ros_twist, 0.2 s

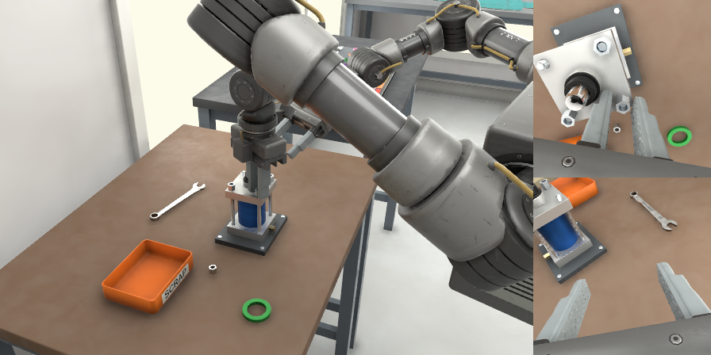R 617 -62 101, 22 83 -50, 97 -26 0, 70. L 514 149 131, 0 0 -100, -97 25 0, 21. Base. Camera -3 776 658, 53 -67 -53, -78 -62 0

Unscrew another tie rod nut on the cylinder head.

right_twist: {linear: {x: 0.000, y: 0.000, z: 0.000}, angular: {x: 0.00, y: 0.00, z: 0.00}}
right_gripper: {position: 0.070}
left_twist: {linear: {x: -0.001, y: -0.002, z: -0.002}, angular: {x: 0.00, y: 0.00, z: -2.06}}
left_gripper: {position: 0.021}
cmd_vel: {linear: {x: 0.000, y: 0.000}, angular: {z: 0.00}}
